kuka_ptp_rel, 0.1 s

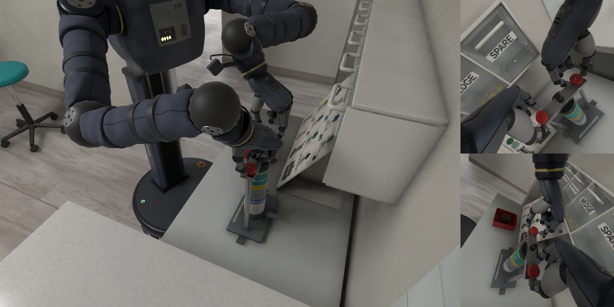R joints 65 28 -39 70 86 -97 -57, 601 -162 253, 0 -1 -100, 0 100 -1, 16, tips 12 25 124, 17 68 125, 6 45 64, -10 42 57, -22 42 51. L joints 84 9 -81 94 47 -98 88, 554 -51 256, 0 -1 -100, -99 -15 0, 20, tips 16 -23 124, 15 -73 126, 7 -43 73, -10 -40 65, -21 -39 58. Torso joints 683. Camera 865 -474 661, -53 51 -68, 69 72 0

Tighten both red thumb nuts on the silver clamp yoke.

R: PTP_REL {A1 0.27, A2 -0.36, A3 -0.31, A4 -0.64, A5 -0.16, A6 -0.29, A7 -0.18}
R: GRIP(14.1)
R: SET_thumb({thumb_x 1.1, thumb_y 6.4, thumb_z 1.0})
R: SET_index({index_x -1.3, index_y -3.5, index_z 1.0})
R: SET_middle({middle_x 0.0, middle_y 0.7, middle_z 3.8})
R: SET_ring({ring_x 0.0, ring_y -0.3, ring_z 5.7})
R: SET_little({little_x 0.9, little_y -2.0, little_z 4.5})
L: PTP_REL {A1 -0.18, A2 0.00, A3 -0.13, A4 -0.18, A5 -0.15, A6 0.24, A7 -0.04}
L: GRIP(15.3)
L: SET_thumb({thumb_x -0.5, thumb_y -5.6, thumb_z 0.0})
L: SET_index({index_x 0.3, index_y 5.6, index_z 0.0})
L: SET_ring({ring_x 0.0, ring_y 0.1, ring_z 1.0})
